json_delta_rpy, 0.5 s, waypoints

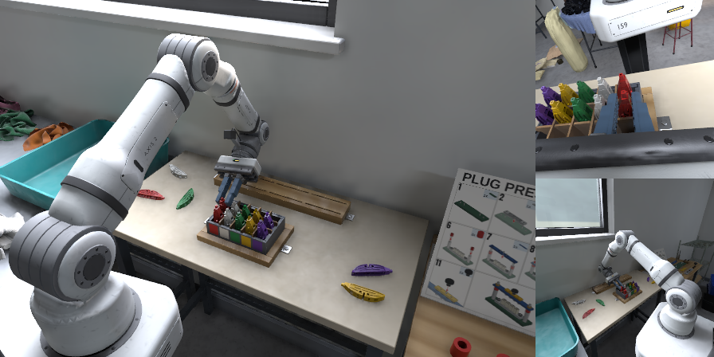R 464 -75 86, -91 4 -42, 12 98 -15, 17. Base. Camera -243 -420 688, 78 25 -57, 31 -95 0

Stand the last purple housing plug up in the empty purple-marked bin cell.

{"arm": {"position": {"x": 0.0, "y": 0.0, "z": -0.2}, "rotation": {"roll": 0.1, "pitch": -0.1, "yaw": 0.0}, "grip": 0.29}, "base": {"forward": -0.2, "left": 0.0, "turn_left": 0.0}}
